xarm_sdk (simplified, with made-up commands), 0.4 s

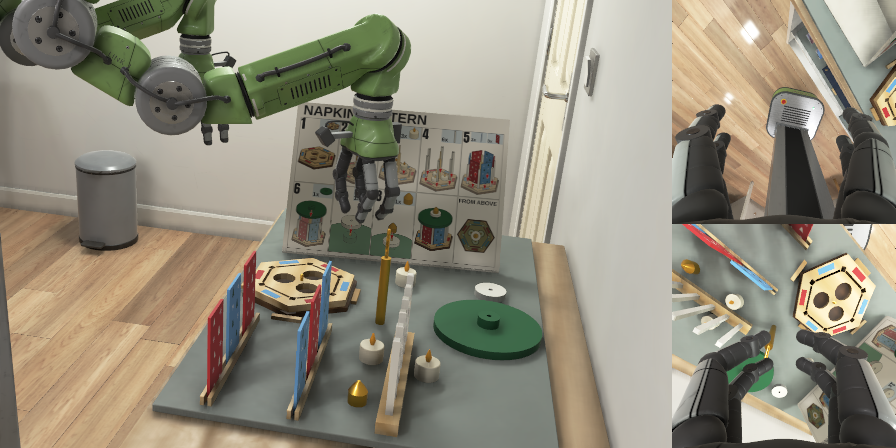R 448 -301 211, -1 0 -100, -1 100 0, 28, tips 18 -22 146, 18 22 146, -18 22 146, -18 -21 147. L 345 171 222, 0 0 -100, 20 -98 0, 126, tips 18 74 147, 18 -74 147, -18 -74 147, -18 74 147. Base. Camera -198 -1298 657, 48 80 -37, 87 -49 7
right.set_servo_cartesian([448.2, -301.4, 211.1, 179.8, -0.4, -179.7])
right.set_gripper_position(187)
right.move_thumb(18.4, -21.8, 146.2)
right.move_index(18.4, 21.9, 146.5)
right.move_middle(-18.4, 21.9, 146.5)
right.move_ring(-18.4, -21.5, 146.6)
left.set_servo_cartesian([345.3, 171.3, 221.6, 180.0, 0.0, 11.5])
left.set_gripper_position(850)
left.move_thumb(18.4, 74.0, 146.6)
left.move_index(18.4, -74.1, 146.5)
left.move_middle(-18.4, -74.1, 146.5)
left.move_ring(-18.4, 74.1, 146.5)
base.move(0.0, 0.0, 0.0)

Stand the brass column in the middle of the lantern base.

right.set_servo_cartesian([492.8, -330.3, 198.9, 179.9, -0.2, -179.5])
right.set_gripper_position(188)
right.move_thumb(18.4, -21.6, 146.1)
right.move_index(18.4, 21.5, 146.7)
right.move_middle(-18.4, 21.5, 146.7)
right.move_ring(-18.4, -21.8, 146.7)
left.set_servo_cartesian([345.6, 171.2, 221.4, 180.0, 0.0, 11.5])
base.move(0.1, 0.0, 0.0)
